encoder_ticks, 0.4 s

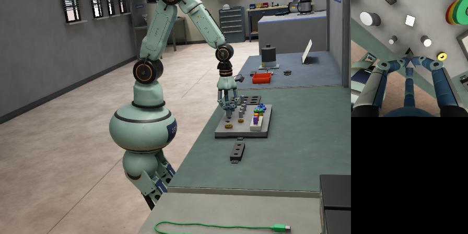R joints 2 13 129 0 31 72, 348 -15 63, -1 0 -100, 27 -96 0, 8, tips 0 -10 146, 12 7 145, -10 6 145. Torso joints 282. Base. Camera 627 -1763 572, -28 92 -29, 96 26 -11
2074,2197,3516,2051,2401,2862,8,0,-10,146,12,7,145,-10,6,145,282,0,0,2048

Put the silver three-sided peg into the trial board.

2066,2209,3521,2049,2385,2882,0,0,7,136,-8,-4,132,10,-7,131,282,0,0,2048
